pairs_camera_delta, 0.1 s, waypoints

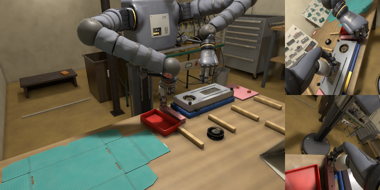R 94 34 924, 4 90 43, 0 -43 90, 4, tips 15 37 124, 24 57 125, 6 54 125, -10 43 56, -22 41 51. L 278 -68 949, 4 90 43, 16 -43 89, 4, tips 15 -35 124, 24 -54 126, 7 -53 126, -10 -43 56, -22 -42 51. Base. Camera 468, -4 -90 -43

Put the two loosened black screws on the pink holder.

R: position x=+0 y=-1 z=+0 grip=-4 thumb thumb_x=+1 thumb_y=+10 thumb_z=-3 index index_x=-1 index_y=-5 index_z=-2 middle middle_x=+0 middle_y=-5 middle_z=-2 ring ring_x=+0 ring_y=-1 ring_z=+0 little little_x=+0 little_y=+0 little_z=+0 | L: position x=+0 y=+0 z=+0 rotation rx=+0.0 ry=-0.2 rz=-0.1 grip=-4 thumb thumb_x=+0 thumb_y=-10 thumb_z=-3 index index_x=-2 index_y=+5 index_z=-2 middle middle_x=-1 middle_y=+6 middle_z=-3 ring ring_x=+0 ring_y=+1 ring_z=+0 little little_x=+1 little_y=+1 little_z=+0
